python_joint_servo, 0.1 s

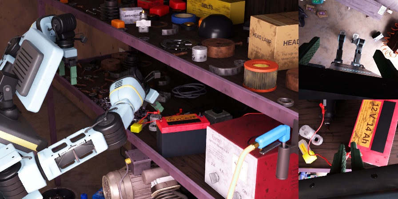R joints 144 12 -89 64 -105 73 -135, 738 -44 182, 64 11 -76, 18 -98 1, 11. L joints 170 23 -83 83 -49 115 -108, 422 108 328, -1 -1 -100, 0 -100 1, 110. Torso joints 255. Camera -207 -1604 977, 46 80 -38, 86 -50 -1
right.servo_j([2.518, 0.206, -1.552, 1.120, -1.825, 1.266, -2.360])
right.gripper.move(0.011)
left.servo_j([2.963, 0.409, -1.454, 1.450, -0.857, 2.012, -1.887])
left.gripper.move(0.110)
torso.move(0.255)

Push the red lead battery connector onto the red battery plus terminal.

right.servo_j([2.515, 0.204, -1.553, 1.116, -1.827, 1.263, -2.360])
right.gripper.move(0.000)
